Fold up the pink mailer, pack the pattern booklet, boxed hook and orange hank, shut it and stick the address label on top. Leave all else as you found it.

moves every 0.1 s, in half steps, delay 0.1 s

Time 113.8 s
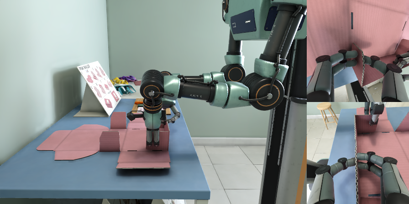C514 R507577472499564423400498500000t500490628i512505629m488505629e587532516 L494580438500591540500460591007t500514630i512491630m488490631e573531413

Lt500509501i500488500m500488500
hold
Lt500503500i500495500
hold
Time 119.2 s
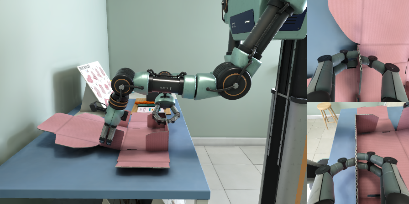C514 R507577472499564423400499500000t500490628i512505629m488505629e587532516 L455578436462589526509476597000t500509628i512494630m488494631e556525417

L537492511510506533500
L537494511510506533500
L538498510510506533500m500518487
L538498508508506534500
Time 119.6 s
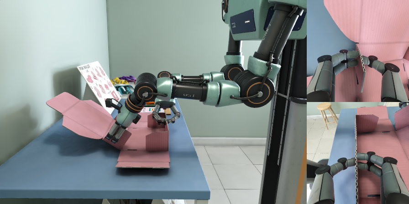C514 R507577472499564423400499500000t500490628i512505629m488505629e587532517 L460575437443576531519475595000t500510629i512494630m488493632e573530417

L539502507507506532500
L540504509507506532500
L542510508505504533500
L542514508504504531500t500482485i500515491
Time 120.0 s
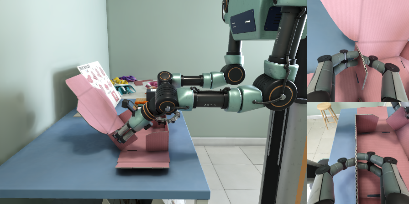C514 R507577472499564423400499501000t500490628i512505629m488505629e587532517 L465575437429561535527478594000t500510630i512494630m488493632e584532416

L544524507503504528500
L544534507502504526500
L538540508503502523500i500515493m500519486
L527540509503502519500i500515492m500518488
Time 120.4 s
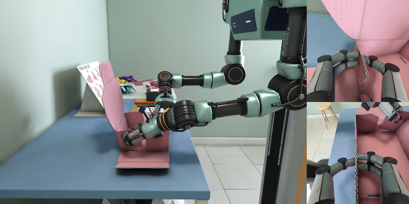C514 R508577472499564423400499500000t500490628i512505629m488505629e587532517 L472577437417543536532484593000t500511630i512494628m488493632e595531415

L514536506500502513500
hold
L503526505500502500500
hold
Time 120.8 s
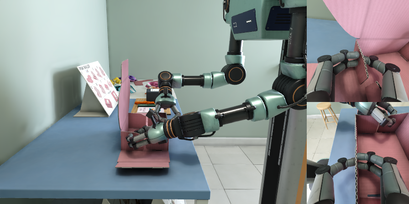C514 R508577472498564423400498501000t500490628i512505629m488505629e587532516 L474578437413535535533486594000t500511630i512495627m488494631e598531415

hold
L504526507
R500512500
R503506501
R503504501501500497500t500510494i500492495m500492495
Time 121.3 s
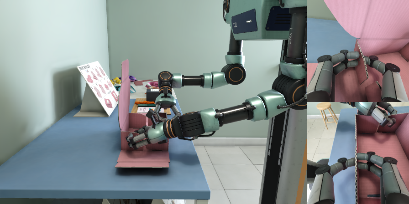C514 R508577472498564423400498501000t500490628i512505630m488505629e587532516 L474579437413535535533486594000t500511630i512495627m488494631e598531415

R503504501t500501499i500499499m500499499
Rt500498500i500501500m500501500
Rt500497500i500502500m500502500
Rt500496500i500503500m500503500
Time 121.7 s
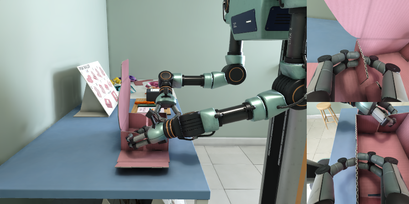C514 R508577472499564423400499501000t500489628i512506630m488506630e587532516 L474579437413535535533486594000t500512630i512495627m488494631e598531415

R498504501499500498500t500493500i500509499m500509499
Rt500490502i500515500m500515500
Rt500493501
Ri500507501m500507501
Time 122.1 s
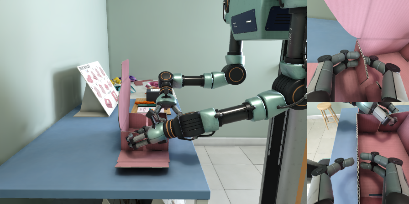C514 R509577472499564423400499501016t500482629i512515630m488515630e587532517 L474579437413535535533486594000t500512630i512495627m488494631e598531415

Rm500501500
Rt500499500
hold
R496490502t500493500i500506500m500506500
R497468504t500491500i500508500m500508500
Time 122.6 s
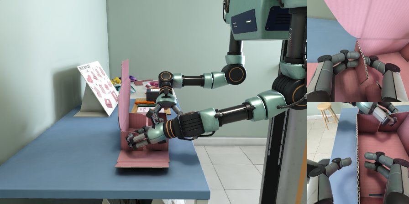C514 R509577472499564423400499501027t500478629i512522631m488521630e587532517 L474579437413535535533486594000t500512630i512495627m488494631e598531415

R495452513501498502500t500493501
R493450526504490507500t500496500m500504500
R489458541508482516500t500499500
R485464559511472526500
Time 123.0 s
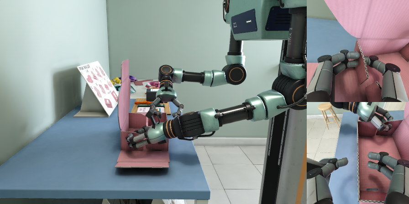C514 R509569475499565424400497498042t500470630i512529631m488529630e588532518 L474579437413535535533486594000t500512630i512495627m488494631e598531415

R482470571514466533500
R480472577515462535500
R482474576515464535500
R483472573514464533500
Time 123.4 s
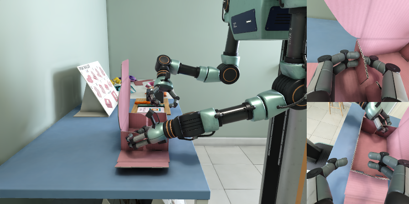C514 R506561491501573431408474472043t500469629i512530631m488529630e582532533 L474579437413535535533486594000t500511630i512495627m488494631e598531415

R483478569514462533500
R478488560516462532500
R477500547516460532500
R476512537515460530500
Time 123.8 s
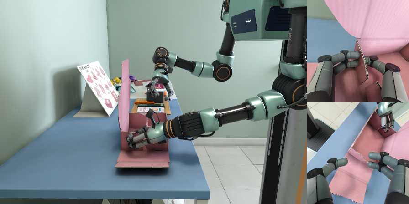C514 R502558504499580440427458446043t500469629i512530631m488529630e579529544 L474579437413535535533486594000t500511630i512495627m488494631e598531415

R475518530515460530500
R474520529515460530500
R476518528515460530500
R474518529517458530500
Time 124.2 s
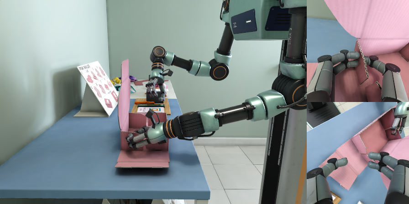C514 R498561511498585448455452424043t500469629i512530631m488529630e576529545 L474579437413535535533486594000t500512630i512495627m488494631e598531415

R475520530517458530500
R477520529517460530500
R477526534514464524500
R474538542514472515500
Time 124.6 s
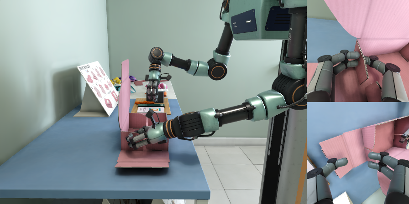C514 R494564517494589455486455412043t500469629i512530631m488529630e575529545 L473579437413535535533486594000t500512630i512495627m488494631e598531415

R472552547514482502500
R472568552514492493500
R477572543512498488500
R486568522509500491500
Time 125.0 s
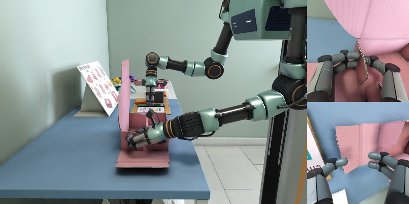C514 R489576528497593464501464407043t500469629i512530631m488529630e568527546 L473579437413535535533486594000t500512630i512495627m488494631e598531415

R493558504507500496500
R497544495506502499500
R496526493504502500500
R497512495503500501500
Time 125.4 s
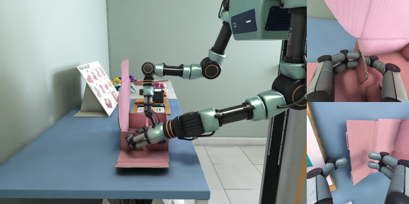C514 R488587529500595468499468405043t500469629i512530631m488529630e567527542 L473579437413535535533486594000t500512630i512495627m488494631e598531415

hold
hold
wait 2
R496502500
R493504499
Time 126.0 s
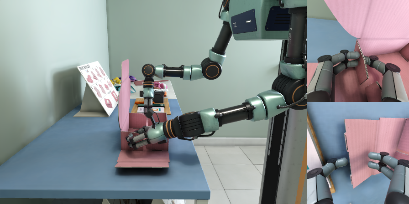C514 R488588528499595469500469405043t500469629i512530631m488529630e567528542 L473579437413535535533486594000t500512630i512495627m488494631e598531415

R491504500
hold
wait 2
R496502497
R498504492500502500500
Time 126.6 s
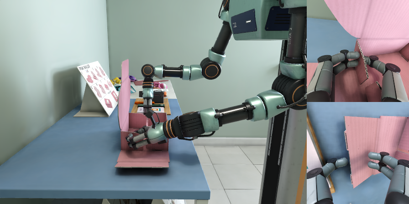C514 R488588529499595469500469405043t500469629i512530631m488529630e566527542 L473579437413535535533486594000t500512630i512495627m488494631e598531415

R498504479
R497500466
R496482455495500498500
R496464446488500499500
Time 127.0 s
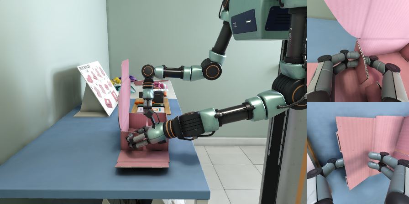C514 R488588525499595469499469405043t500469629i512530631m488529630e567528539 L473579437413535535533486594000t500512630i512495627m488494631e598531415

R497450448484500499500
R498444450482500500500
R498440454484500499500
R498440454482500500500
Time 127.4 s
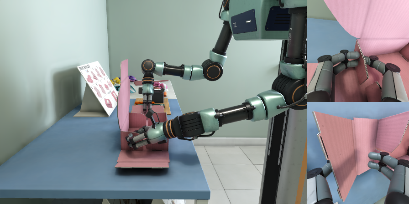C514 R488579514499591460499460409044t500468630i512530631m488529630e567529536 L473578437413535535533486594000t500512630i512495627m488494631e598531415

R496442451482498500500
R496446446479498499500t500502500
R495452440479500499500
R496458437479500499500
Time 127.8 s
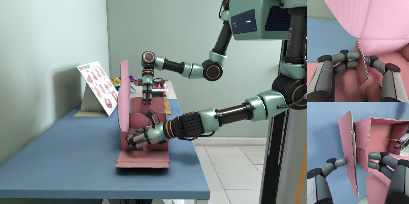C514 R488566504499586449499449414045t500468629i512530631m488529630e566529534 L473579437413535535533486594000t500512630i512495627m488494630e598531415

R496468433479500499500t500502500
R496474428479500499500
R495482427482500500500
R495490427482500500500
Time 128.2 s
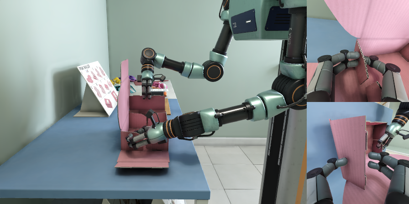C514 R488558491499578437499437422043t500469630i512530631m488529630e565529527 L473579437413535535533486594000t500512630i512495627m488494630e598531415

R495504436484500499500
R498516445487500500500
R496528460488500499500
R498528474490500498500
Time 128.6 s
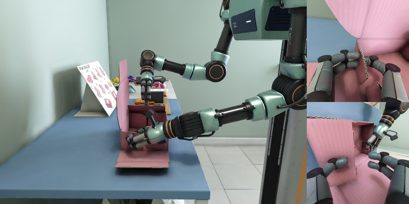C514 R487558478499570429499429430043t500470629i512530631m488529630e566529519 L473579437413535535533486594000t500512630i512495627m488494630e598531415

R497496508497500499500
R498456546504500500500
R496442578509500500500t500499500
R496454596511500499500t500498500
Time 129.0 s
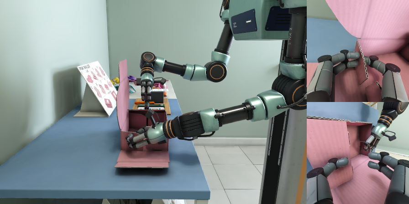C514 R487554480499570428499428430042t500471629i512530631m488529630e565529524 L473579437413535535533486594000t500511630i512495627m488494630e598531415

R498474604509500500500
R498490604506500499500
R497504606
R497516606
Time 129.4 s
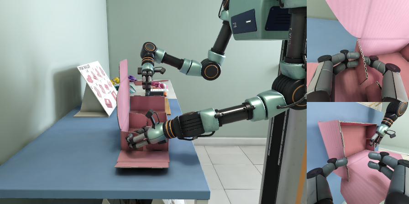C514 R488549501499574433499433426043t500469629i512530631m488529630e565526544 L473579437413535535533486594000t500511630i512495627m488494630e598531415

R497530602
R498540599
R497552593
R499562583497500499500
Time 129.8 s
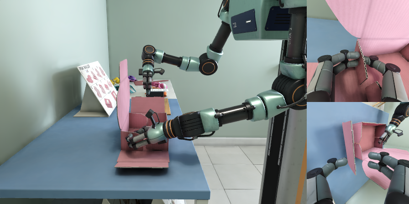C514 R488554520499574432499432426043t500469629i512530631m488529630e566522557 L473579437413535535533486594000t500511630i512495627m488494630e598531415

R498576563491500500500
R498584541485500501500
R496576496476500501500
R495558449471500501500
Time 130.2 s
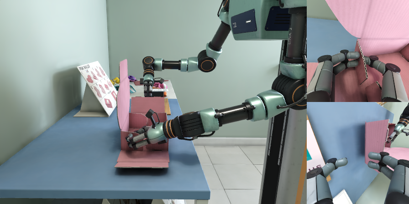C514 R488571534499568426499426432043t500469629i512530631m488529630e564520561 L473579437413535535532486594000t500511630i512495627m488494630e598531415

R495536413471500501500
R495514409476500501500
R497504439486500498500
R497502477495500498500
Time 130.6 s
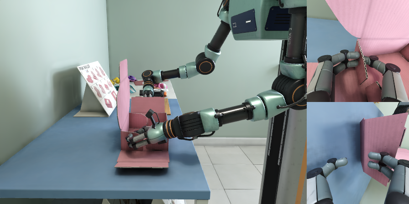C514 R488576519499553415500415447043t500469629i512530631m488529630e562523553 L473579437413535535533486594000t500511630i512495627m488494630e598531415

hold
hold
R497498479497500499500
R498494461496500500500
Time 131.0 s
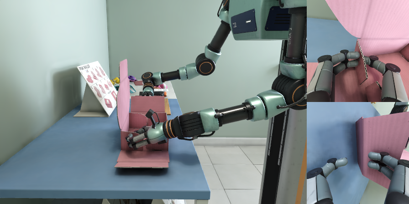C514 R488576517499551414500414449043t500469629i512530631m488529630e562523551 L473579437413535535532486594000t500511630i512495627m488494630e598531415

R498492450496502500500
R497492453496502500500
R496492451
R497492453
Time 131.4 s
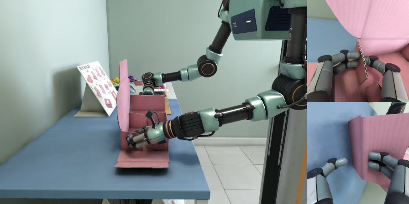C514 R488574507498548412499412452043t500469629i512530630m488529630e564526546 L473579437413535535533486594000t500511630i512495627m488494630e598531415

R498486454505500502500
R499484458514500506500
R500484460522500514500
R501488462527502518500
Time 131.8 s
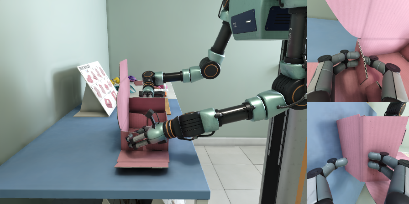C514 R488572498496553416502416446043t500469629i512529630m488529630e569528540 L473579437413535535532486594000t500511630i512495627m488494630e598531415

R499494467528502520500i500501501
R500498469529504519500t500505500i500497501m500496500
R497504475532506515500t500506500i500496501m500495500
R495508485531506514500i500496501
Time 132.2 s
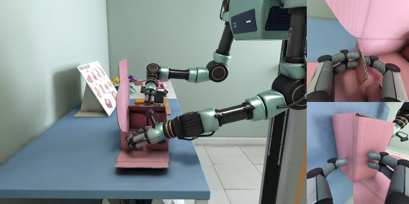C514 R488570492486568428512429431039t500471629i512527629m488528630e576531531 L473579437413535535533486594000t500511630i512495627m488494630e598531415

R490518494527506509500t500499500i500496501m500495500
R487528497523506506500t500498500m500495500
R487538502521506503500i500499501m500495500
R488542504521504501500i500501501m500495500
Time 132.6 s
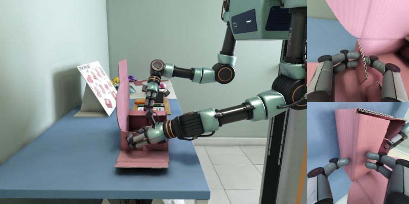C514 R487572491479578441513442420035t500472629i512526630m488523630e578532525 L473579437413535535533486594000t500511630i512495627m488494631e598531415

R487542504519504497500m500495500
R487540506517504494500t500505499i500497499m500497499
R488538508513502491500 L505522506
R488536508513502489500t500506499i500496499m500496499 L505518506
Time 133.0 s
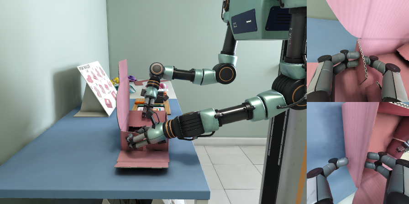C514 R485580492479585453509453412032t500473629i512525630m488521630e576531519 L473579437413535535533486594000t500511630i512495627m488494631e598531415

R488530508511502490500t500504499i500497499m500495499 L506514508
R490524507510502493500t500503499i500496499 L506508508
R493520508t500503499m500493498 L505506506
R496516504504500498500t500504499i500496499m500493498 L504502507
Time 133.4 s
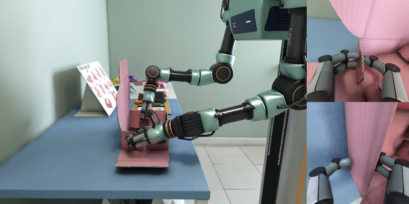C514 R483585493483589459506459409026t500478628i512522629m488520630e572531517 L474579437414535536533486593000t500511629i512496628m488494631e599531415

Ri500496499m500493498 L503500505
R501508502500500500500t500504499i500495499m500492498
R501508502496500511500t500505499m500492498
R500510500493498521500t500506499i500495499m500492498
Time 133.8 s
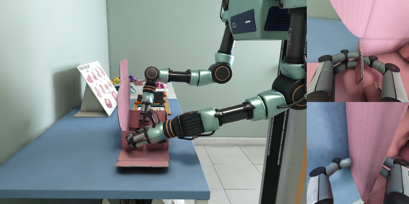C514 R483586493482590459506460409023t500479627i512520629m488518630e574531518 L474578438414535536533487593000t500510629i512495628m488493632e599531415

R502512499487496529500i500495499m500491498
R502514499486494529500
R502516499487494524500t500507498i500494498m500491496
R503518496490496521500
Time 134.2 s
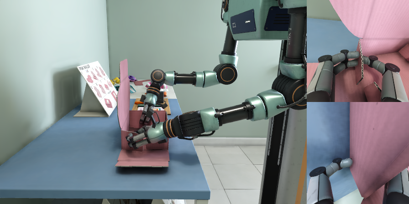C514 R482586494466581453517456412020t500481626i512520629m488517631e582532521 L474578438414535536533487593000t500510630i512495628m488493632e599531415

R503520496492496515500
R503524496491496513500t500508499i500493498m500491496
R504530498491494513500
R504534498492494515500
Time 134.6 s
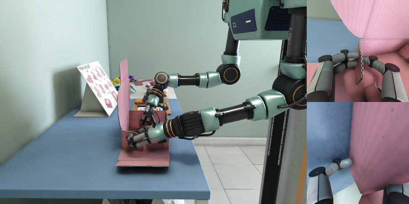C514 R482586493461577450520454413021t500480626i512519629m488516631e583532522 L474578437413535536533487593000t500510630i512495628m488493632e599531415

R505538497
R505540497493492512500
hold
hold
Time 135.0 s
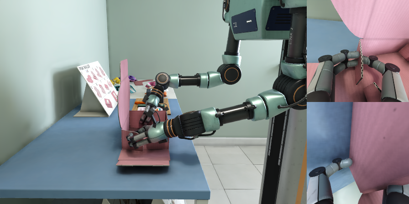C514 R482586493459576450520455413020t500480626i512519628m488515631e584532522 L474578437413535536533487593000t500510630i512496628m488493632e599531415

hold
R507532496493492508500
R507524496493492504500
R506514495492494502500 L501502506t500482486i500514491m500517487
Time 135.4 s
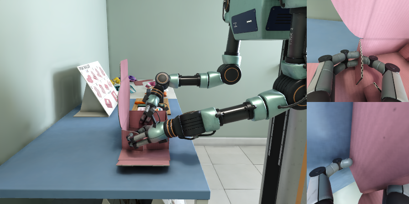C514 R482586493459577451520456413019t500481626i512519628m488515631e583532522 L474578437413535536533487593000t500510630i512496628m488493632e599531415

R507508496494496501500 L501498506
R507512496493496504500
R505516497492494506500t500509497m500492495
R505520497493494508500
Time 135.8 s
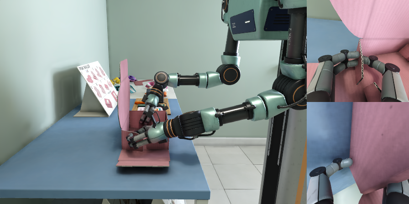C514 R482586494461578451520455413018t500481627i512518629m488515631e584532522 L474578438414535536533487593000t500510630i512496628m488493631e599531415

R504524496493496508500t500510496i500494497m500491494
R504530496491496509500 L500502504
R505534497491494509500
R505538497492492511500
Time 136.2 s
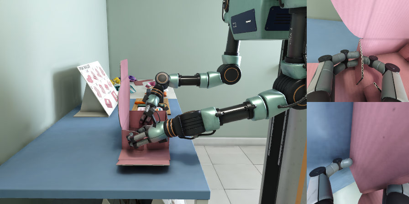C514 R482586493459577451520455413018t500480626i512517628m488514630e584532522 L474578437413535536533487593000t500510630i512496628m488493631e599531415

R505542497490492512500
R505542497490492512500
hold
hold
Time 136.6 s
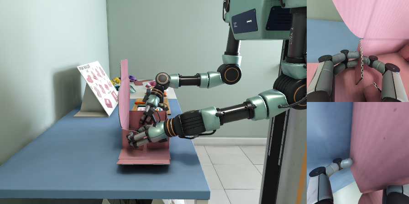C514 R481586493458577451520455413017t500481626i512517627m488513630e584532522 L474577437413535536533487593000t500510630i512496628m488493631e599531415

hold
hold
R506532495490490507500
R506522495493490504500 L498504505
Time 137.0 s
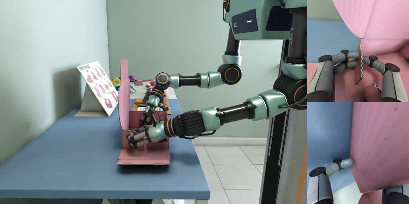C514 R481586494458577452519456412015t500481625i512517627m488510628e584532522 L474577437413535536533487593000t500510630i512496628m488493631e599531415

R506514495492492502500
R506506495491494500500 L499500507
R506510495 L499498507
R506514495491494504500
